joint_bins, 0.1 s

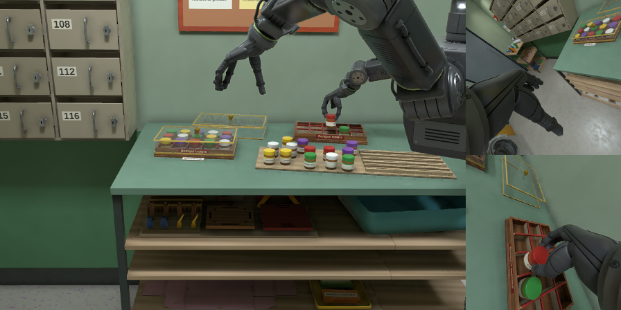R joints 54 84 -69 88 66 -42 35, 506 -544 97, 0 0 -100, 94 -33 0, 32, tips 12 16 104, 20 61 106, 5 61 105, -9 35 47, -18 35 43. L joints -15 129 30 124 95 -55 59, 462 235 349, 0 0 -100, -100 0 0, 81, tips 13 10 103, 18 -89 104, 3 -90 105, -11 -90 102, -24 -88 86. Torso joints 739. Base. Camera -62 1192 581, 47 -82 -34, -87 -50 1

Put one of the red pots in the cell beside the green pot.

125 125 126 125 125 133 130 53 128 128 128 128 128 128 128 128 128 128 128 128 128 128 128 128 128 128 128 128 128 128 255 128 128 128 128 128 128 128 128 128 128 128 128 128 128 128 128 128 128 128
